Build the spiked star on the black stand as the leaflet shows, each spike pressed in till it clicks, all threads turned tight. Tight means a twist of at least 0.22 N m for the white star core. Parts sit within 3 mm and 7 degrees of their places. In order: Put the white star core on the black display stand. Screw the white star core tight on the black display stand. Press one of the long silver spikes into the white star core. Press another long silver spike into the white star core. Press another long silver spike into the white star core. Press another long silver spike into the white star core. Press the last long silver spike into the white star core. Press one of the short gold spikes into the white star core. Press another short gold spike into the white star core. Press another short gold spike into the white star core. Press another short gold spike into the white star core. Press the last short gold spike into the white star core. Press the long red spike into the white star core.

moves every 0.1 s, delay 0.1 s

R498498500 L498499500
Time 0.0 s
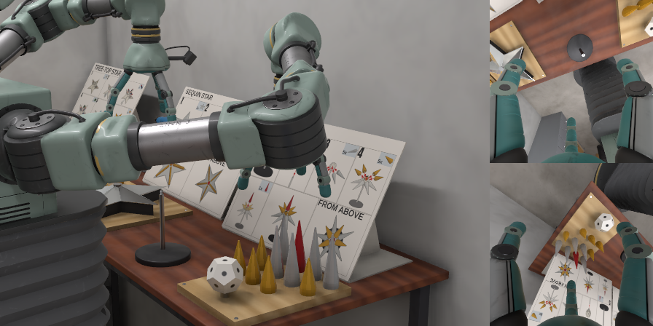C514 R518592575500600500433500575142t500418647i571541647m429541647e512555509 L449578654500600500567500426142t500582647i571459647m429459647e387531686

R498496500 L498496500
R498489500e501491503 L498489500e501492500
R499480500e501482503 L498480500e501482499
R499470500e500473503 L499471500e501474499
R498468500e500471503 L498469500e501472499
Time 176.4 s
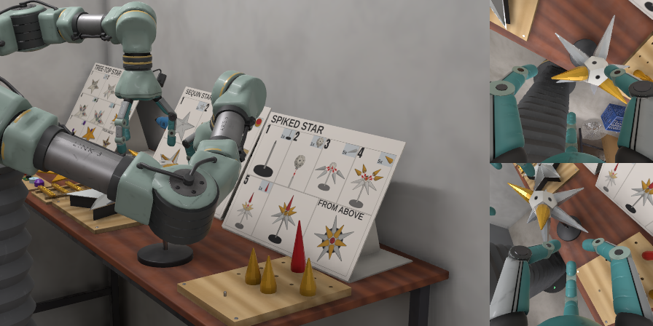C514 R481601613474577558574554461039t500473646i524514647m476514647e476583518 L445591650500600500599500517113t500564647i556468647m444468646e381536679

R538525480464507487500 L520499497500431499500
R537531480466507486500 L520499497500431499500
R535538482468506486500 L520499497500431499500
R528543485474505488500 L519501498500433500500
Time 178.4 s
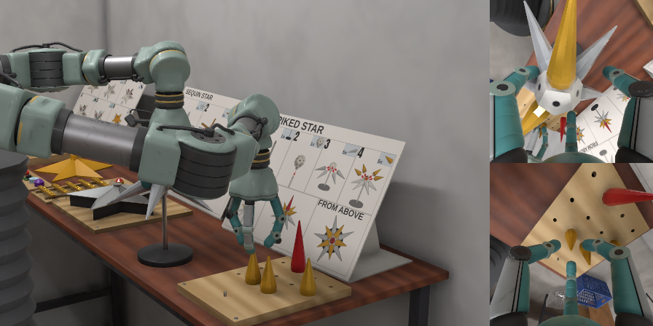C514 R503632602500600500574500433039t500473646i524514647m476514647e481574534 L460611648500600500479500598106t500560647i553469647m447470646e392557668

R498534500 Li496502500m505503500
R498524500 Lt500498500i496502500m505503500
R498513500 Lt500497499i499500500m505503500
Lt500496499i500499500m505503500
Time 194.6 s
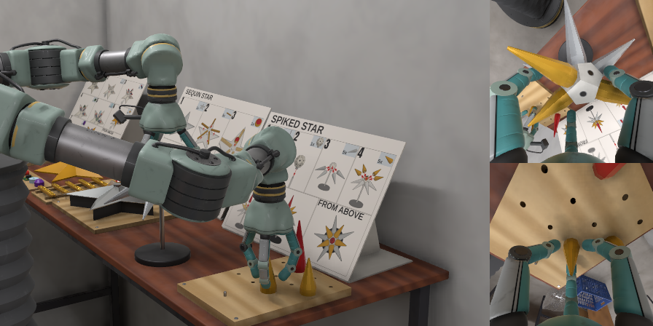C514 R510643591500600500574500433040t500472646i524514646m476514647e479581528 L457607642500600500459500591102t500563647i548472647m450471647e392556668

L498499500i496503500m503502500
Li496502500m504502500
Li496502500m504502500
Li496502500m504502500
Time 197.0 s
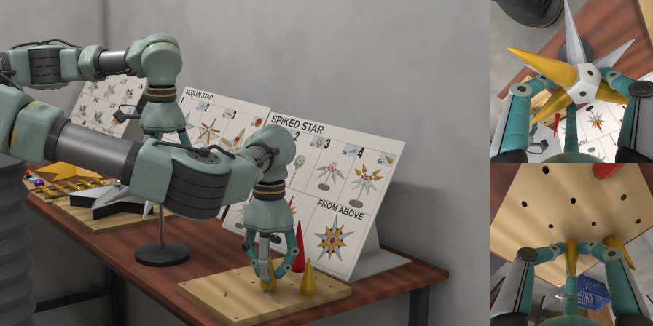C514 R510640591500600500575500433019t500482645i515509645m485508646e479579527 L457607642500600500459500591062t500558647i526485646m476486646e392556669

R498425500e508464502 Lt500490500i490507497m509506497
R498430500500500501500t500520489i476485484m526485482 Lt500489500i489507496m510506496
R498441500t500523487i473484480m529483478 Lt500488500i488508496m511507496
R499461499t500525485i470482477m531482475 Lt500487500i487508495m512507495
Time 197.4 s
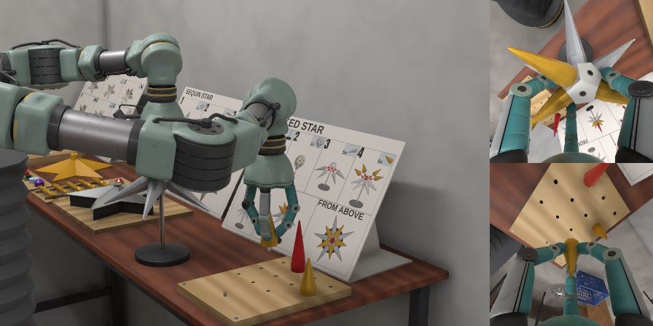C514 R510618591501600500575500433019t500482646i515509645m485508646e482568527 L457607642500600500459500591061t500558647i526485646m476486646e392556669

Rt500521488i474484482m527484480 Lt500486500i486509495m513508495
Rt500518491i478486486m524486484 Lt500485499i485510494m514509494
R498497500 Lt500484499i484511493m515510493
Ri478486485 L498498499
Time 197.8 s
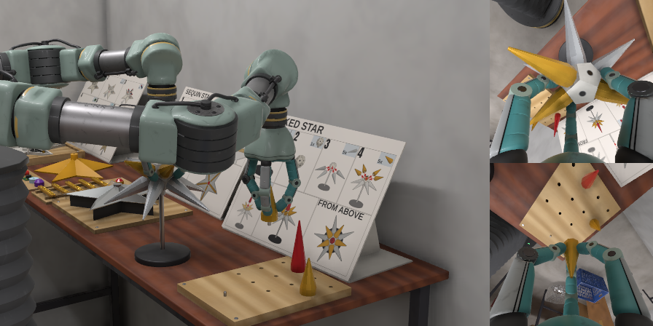C514 R510609591500600500574500433019t500482645i515509645m485508646e482562527 L457606642500600500459500591060t500557647i525485646m477486646e392556669

R498498501 L498495499t500482499i482511492m517511492
L496494499501509500500t500481499i481512492
L494495498500521500500t500480498i481513491m518512490
L492495498500535500500t500479498i481514491m519513490
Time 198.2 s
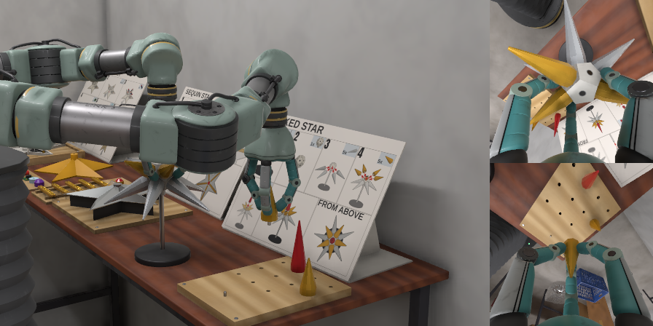C514 R510609591500600500574500433019t500482646i515509645m485508646e482562527 L457606642500600500461500592059t500557647i524485646m477486646e392555669

L490495498500544500500t500478498m522513489
L490495499501549500500t500477498i482516490m523513488
L489495500501551500500t500476497i481517489m523514487
L490496501500552500500
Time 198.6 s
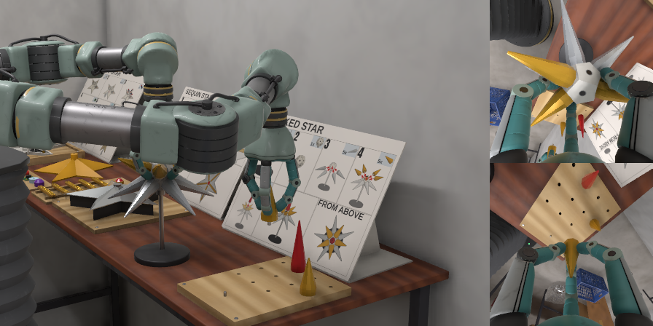C514 R510609591500600500574500433019t500482646i515509645m485508646e482562527 L455606641500600500504500600056t500557647i521485646m478486645e391553671

L490496503500552500500t500474497i481518488m522516487e496491505
L491496504500548500500t500473497i480519487e497494504
L493497504500543499500t500472496i479520486m523517485
L495498502500530499500t500471496m524518485
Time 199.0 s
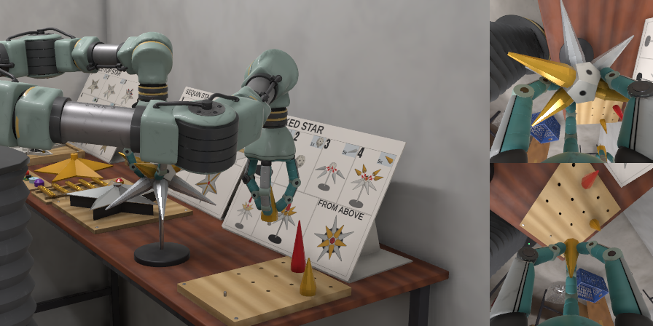C514 R510609591500600500574500433019t500482646i515509645m485508646e482562527 L452606642499600500558501581056t500557647i521485646m479486645e389550673

L497500501t500470495i478521484m524518484
L497501500t500469495i478522484m525519483
Li477523484m526519483
Lt500468494i477523483m528519481
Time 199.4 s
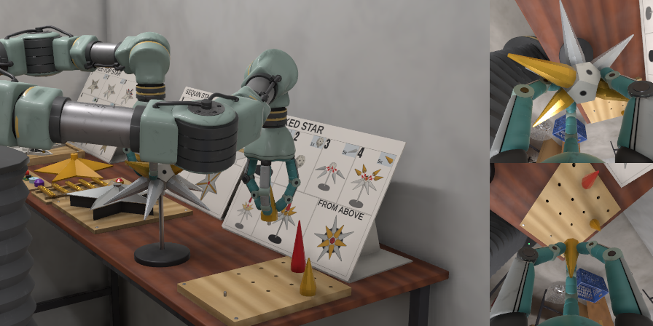C514 R510609591500600500574500433019t500482646i515509645m485508646e482562527 L451606642500600500577500564055t500557646i520485645m478487645e388549674

Lt500466494i477523483m528519481
Lt500465494i477524482m529520480
hold
R496497501502500500500 Lt500478498i484515490m519513489
R490493505506499502500 Lt500496500i497503499m504502499
R483489509511498505500 Lt500501500i501500500m499499500
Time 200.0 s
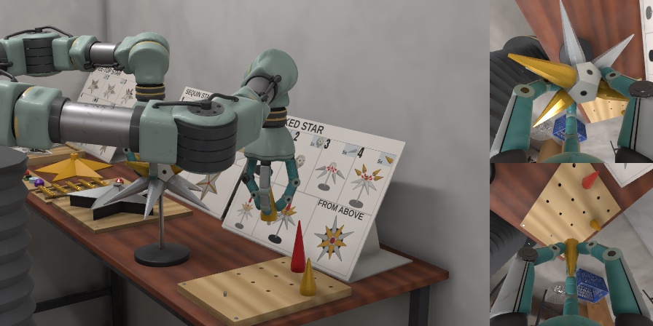C514 R510608592500600501574501433019t500482646i515509645m485508646e482562527 L451606642500600499577500564056t500558646i520485645m478488645e388549674

R477486513516497507500 Lt500502500i502499500m498499500
R473484515519496509500 L499500500501501500500t500503500i503499500m498499500
R471484516520496509500 Lt500505500i508497500m493496500
R470483517521496509500t500520489i476485484m525485482 Lt500514500i527487501m475486501
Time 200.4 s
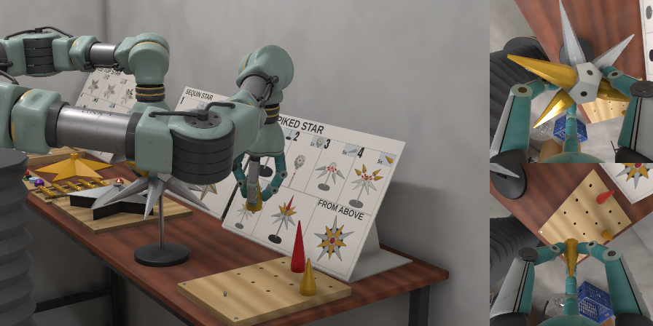C514 R502604596491598518576519438019t500482646i515509645m485508646e482565523 L451606642500600500577500563063t500562646i523483645m476486645e388549674

R470484518521496509500t500519490i478486486m523486484e493523488 Lt500520499i532484501m467481500
R470485518522496509500t500520489i476485484m525485482 Lt500512500m476486500
R469488518522496508500t500523487i473483481m528483479 Lt500502500
R470490518522497508500t500524486i472482479m530482477 Lt500495501
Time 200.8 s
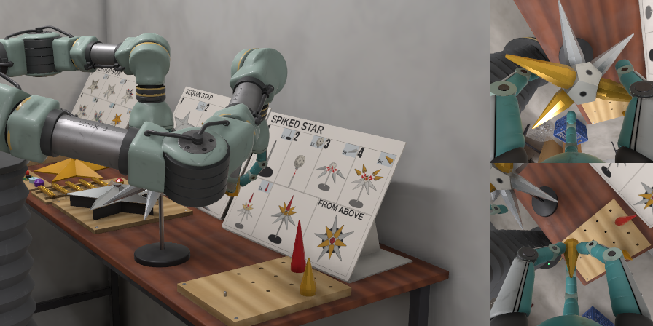C514 R492599603480589541576540449019t500482646i515509645m485508646e480571519 L452607642500600500578500563120t500580646i553468647m445468647e388549674

R470492517522497508500 L498499500t500493500i502500500
R470493517522497508500t500526485i471482478m531482476 L498495500t500492500
R469494518522497508500 L498484500t500493500
R469494518522497507500t500527484i470481476m532481474e485536497 L498471501t500493500
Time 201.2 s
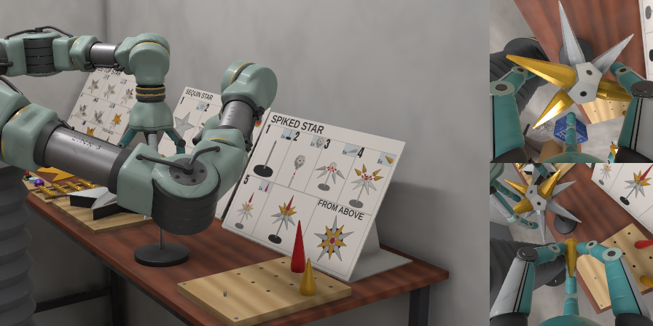C514 R482597609470574560573558464019t500482646i515509645m486508646e476580514 L451606642500600500578500563117t500570647i556468646m444468646e388549674

R469494518522497507500 L499459502
R470495519521498507500 L499459511
R471499521519498506500 L501470529
R474503524515499505500 L501486545
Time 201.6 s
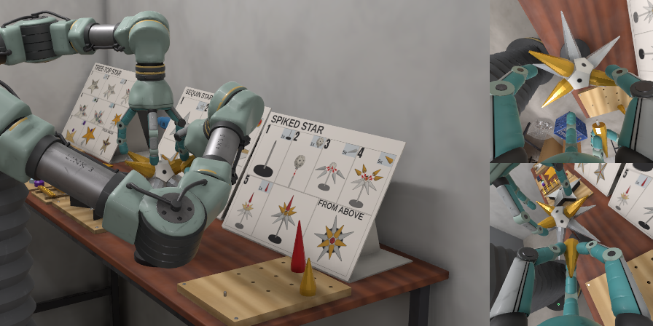C514 R472595615463555575568571482018t500482645i515509645m486508646e471592513 L452594644500600500578500563114t500565646i556468646m444467646e388541673

R478507526509499503500 L502500552
R483509526505500502500 L501508544
R487509521 L500514527
R490506515501500500500 L499517511
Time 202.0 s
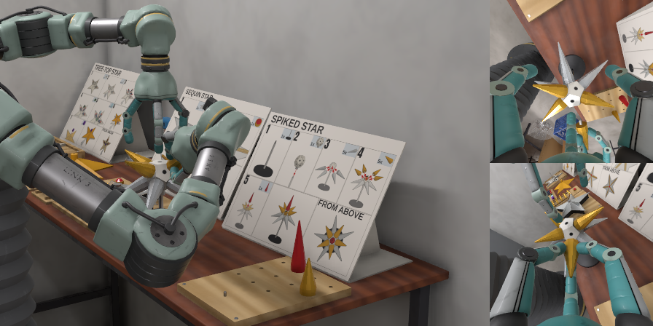C514 R466597624460545580565575490018t500482645i515509645m486508646e467601517 L452594660500600500578500563114t500565646i557468646m444467646e384539677

L499516502
R496500503 L498514500
L498513501
L497513502
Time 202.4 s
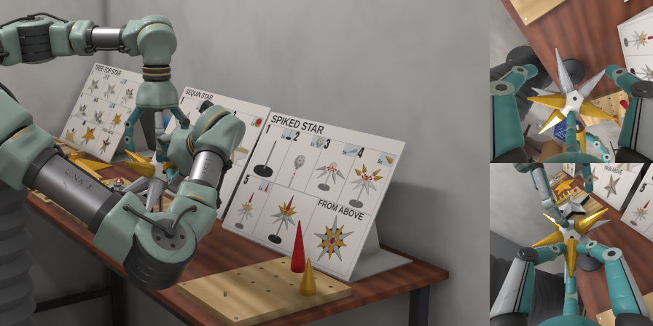C514 R464598627460544580565575491018t500482645i515509645m486508646e466604520 L453599661500600500578500563114t500565646i557468646m444467646e384542678

hold
L498511501m501501502
hold
Lm503502503
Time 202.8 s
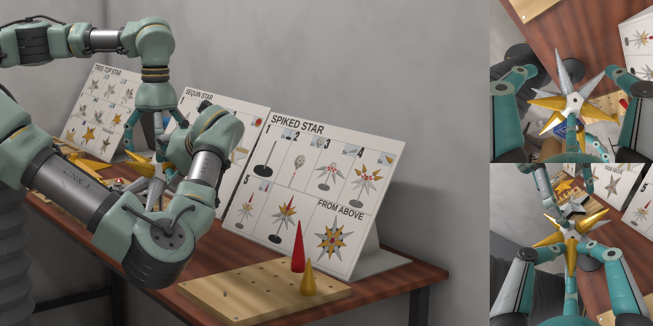C514 R464599627460544580565575491018t500482645i515509645m486508646e466604520 L452600662501600497578501563116t500565646i557468646m441466645e383544679

Lm504502503
Lm504503503
Lm505503503
R500499500 Lm505503503
hold
Lm505504503
Lm506504503
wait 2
R497503505
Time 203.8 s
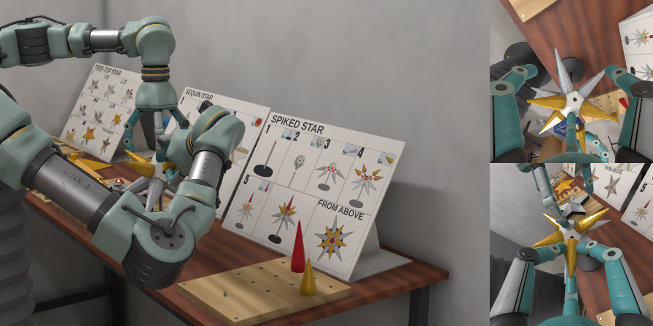C514 R464599627460544580565575491018t500482645i515509645m486508646e466604520 L453600662501600496578502563115t500565646i557468646m442466647e383544679

R495507510501500500500 Lm507504502
R493509515
R493509515 Lm507505502
R493507514
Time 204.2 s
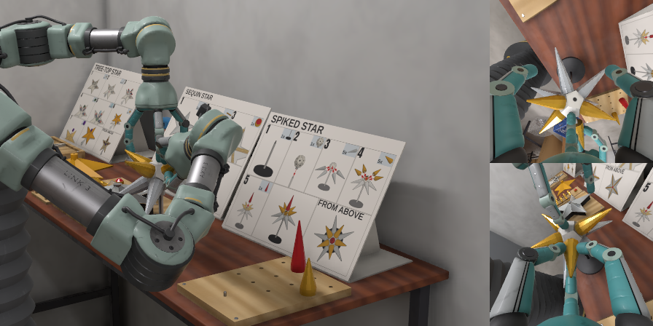C514 R463601630460544581565575491018t500482645i515509645m486508646e466605522 L453600662501600496578502563115t500565646i557468646m443467646e383544679

R493506512
R494505511
R495505511
R495504510e497507512 L499510499m508505502
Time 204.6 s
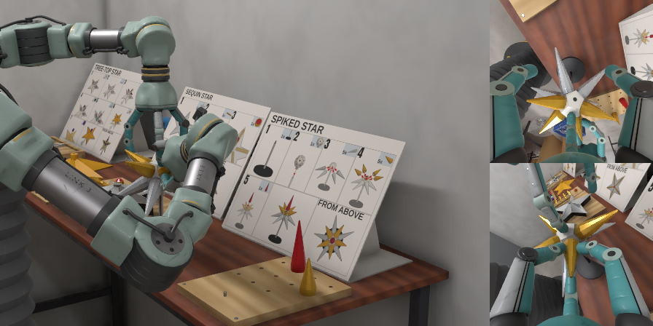C514 R461603634460543581565575491018t500482645i515509645m486508646e465607525 L453600662501600496578502563115t500565646i557468646m443467646e383544679

R495504510 L499510498
R495505510
Lm505504503
Rt500526484i469482475 Lm503503503
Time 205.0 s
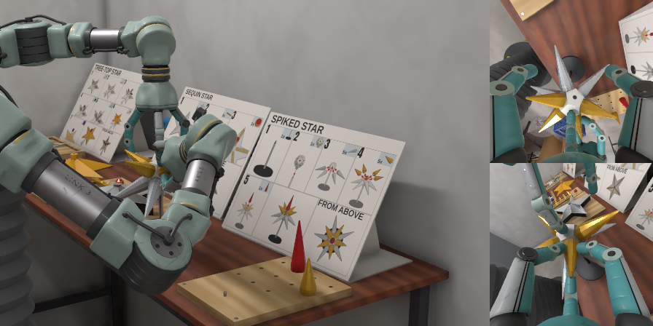C514 R460603634461543581565575492018t500482645i515509645m486508646e464608527 L453599661501600496578501563112t500565646i557468646m447469646e383544679

Lm502502503
hold
Lm501502502
R496503506 Lm501502502
R497502503 L498512502m500502502
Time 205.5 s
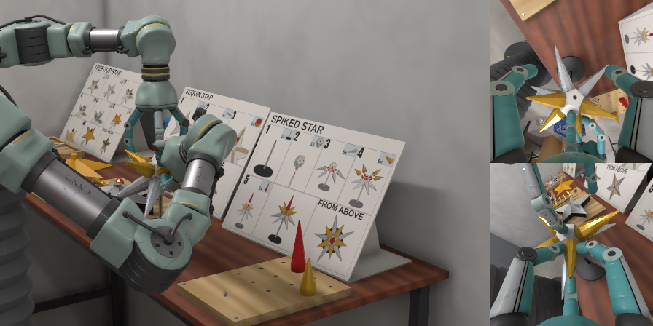C514 R460603635461543581565575492019t500482645i515509645m485507645e464608528 L453599661501600496578501563112t500565646i557468646m446469647e383544679

R499500500 L498512503
R500498497 Lm501502501
R501497496 Lm502502501
hold
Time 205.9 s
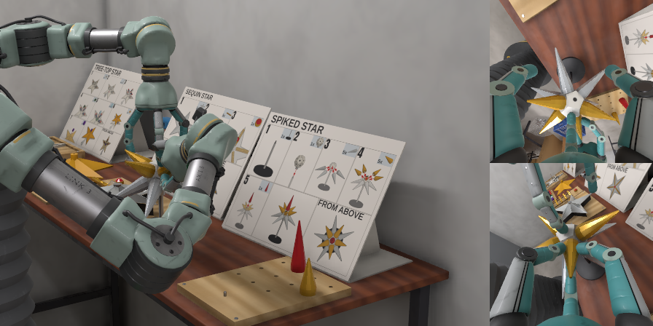C514 R461603634460544581565575491018t500482645i515509645m486508646e465608527 L452600662501600495578502563115t500565646i557468647m441466646e383544680

Lm505504502
Lm507505503
Lm508506503
hold
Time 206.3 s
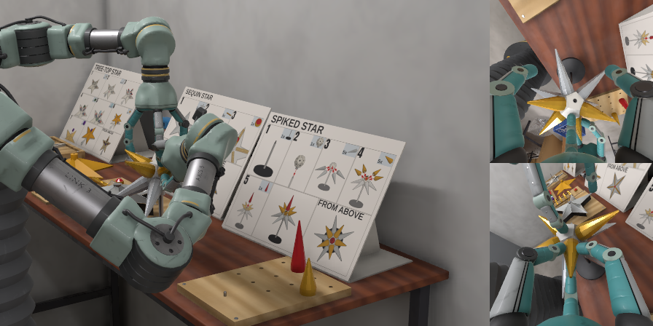C514 R461603634460544581565575491018t500482645i515509645m486508646e464608526 L452600662501600495578502563116t500565646i557468646m440466646e383544680

Rt500520489i475486483m526486482 Lm508506503
Rt500507497i491495495m510495495 Lm509506502
Rt500499500i501500500m499500500
Rt500498500i501501500m498501500 Lm509506502
Rt500497500i502501500m498501500 Lm509506503
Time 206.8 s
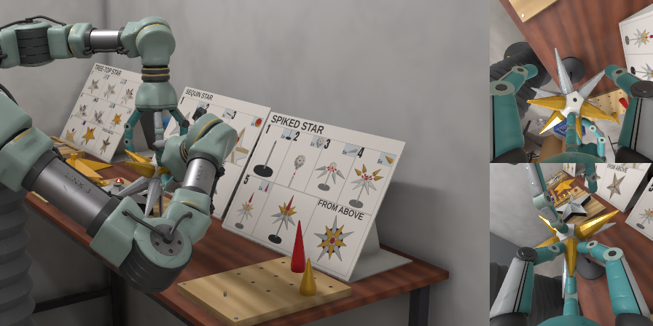C514 R461603634460544581565575491021t500481646i516510646m485508646e464608526 L453600662501600495578502563115t500565646i557468647m442467646e383544679

Rt500496500i503502500m497502500
Rt500494500i506503500m493504500 Lm508506503
Rt500495501i505503501m493504500
Ri504502501
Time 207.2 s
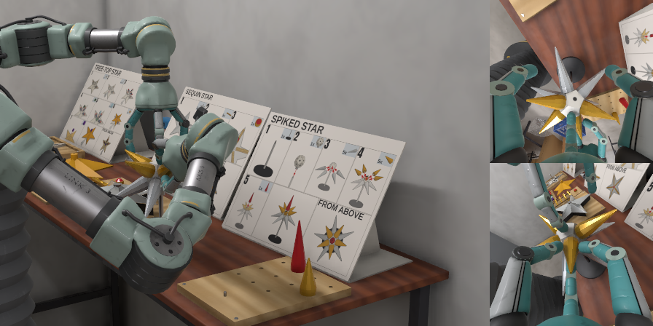C514 R461603633460544581565575491030t500476646i519511646m481511646e465608525 L453600662501600496578502563114t500565646i557468646m443467646e383544679

Rt500498501
R500498498i502501500 L498510500
R504493490
R510488479 L498508500
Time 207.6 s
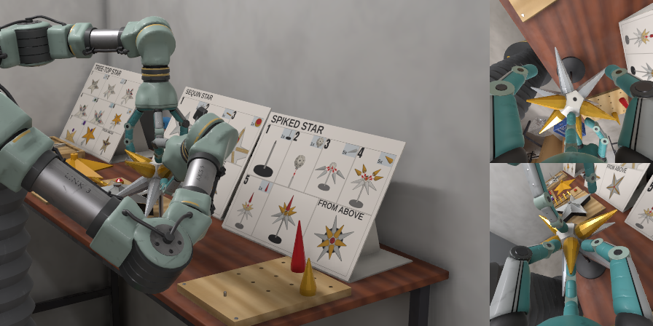C514 R461603633460544581565575491039t500473647i523513646m476513646e465608525 L453600662501600496578502563114t500565646i557468646m443467646e383544679

R517483467499500500500 L498499500
R524482460496500499500 L498488498m509507503
R536489460487501496500 L498478490505499501500
R548497463478502493500 L497472479504497501500
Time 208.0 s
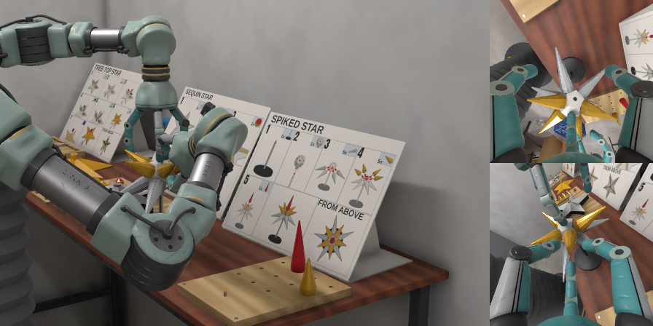C514 R466599624461545580565575490039t500472647i524514646m476513646e466603518 L453599662500600497578502563112t500565646i557468647m445469648e383543679

R556504466471503491500 L495477462502495500500m497497499
R559508467469504490500e525449509 L494489451501493500500m494495498
R560510467468505489500 L494504453500494500500m494495498
R560512467468505489500 L496516463500495500500m496497498
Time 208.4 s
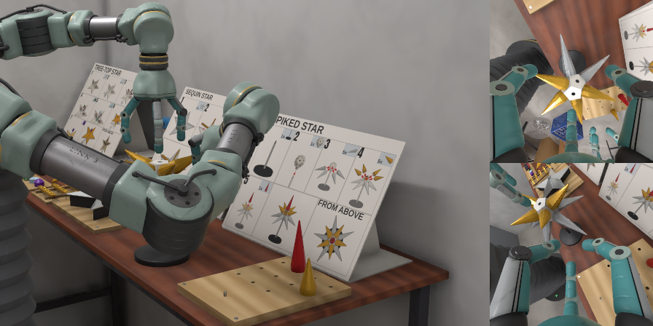C514 R484600612467568566571563469040t500472647i524514646m476513646e474586515 L452592652500600500575500567110t500565646i557468646m448471648e385538676

R560515468468505488500 L497527479e509525494
R559519469469505488500 L498533490
R557522471469505487500 L498532498
R556525471470505487500 L498526500
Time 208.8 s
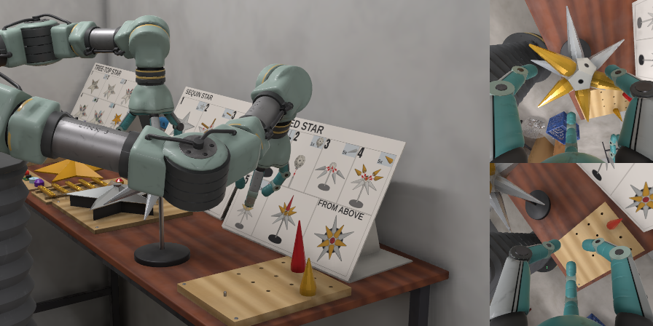C514 R505606601481590538575539447040t500472647i524514646m476513646e480572521 L452599642500600500572500570113t500565646i557468646m444468646e388544673

R552530472472505487500 L497515500
R546536475475505488500 L498507500
R531540483483503491500 L498501500
R516539492
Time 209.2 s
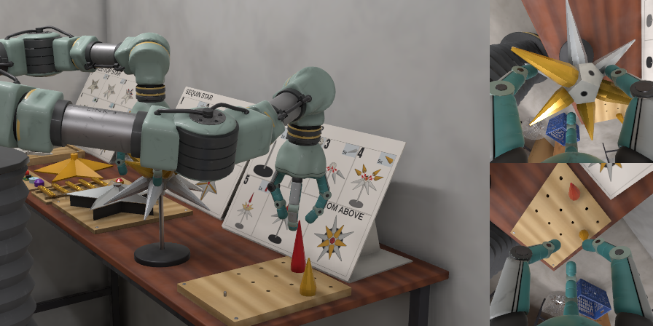C514 R524616591495600508575509434040t500472647i524514646m476513646e482565531 L452606642500600500572500570114t500565646i557468646m444468646e388549674

R504528498496500497500
R499514500
hold
hold
